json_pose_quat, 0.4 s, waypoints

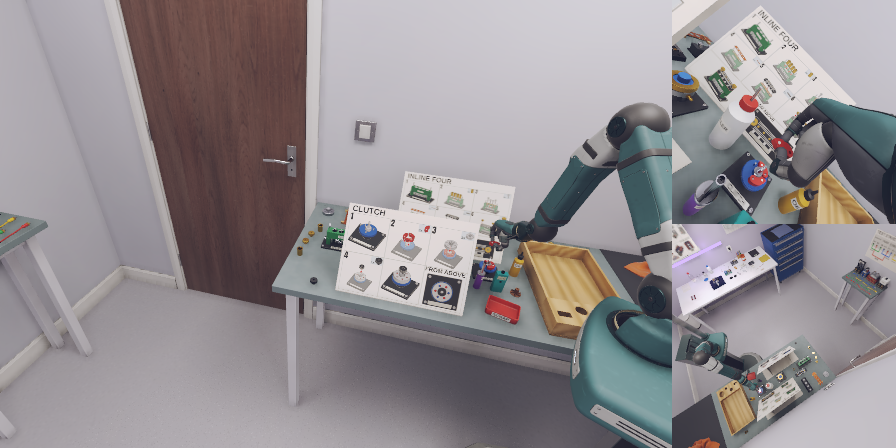R 434 -381 149, 18 -15 -97, 63 -74 24, 4, tips 17 32 107, 18 56 109, 7 45 62. Base. Camera 280 761 859, 49 -67 -55, -78 -62 6
{"arm": {"position": [0.434, -0.381, 0.149], "rotation": [0.104, 0.931, 0.344, 0.061], "gripper": 0.004, "thumb": [0.017, 0.032, 0.107], "index": [0.018, 0.056, 0.109], "middle": [0.007, 0.045, 0.062]}, "base": [0.000, 0.000, 0.000]}

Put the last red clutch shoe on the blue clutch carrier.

{"arm": {"position": [0.456, -0.404, 0.081], "rotation": [0.012, 0.949, 0.310, 0.053], "gripper": 0.000, "thumb": [0.016, 0.036, 0.103], "index": [0.020, 0.047, 0.104]}}
